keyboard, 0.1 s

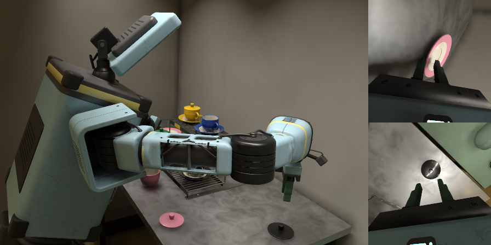R 338 523 879, 0 100 0, -19 0 -98, 41. L -104 639 1675, 50 62 61, 39 -79 48, 23. Base. Camera 666, 1 32 95, 100 -3 0

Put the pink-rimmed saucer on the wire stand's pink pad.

-
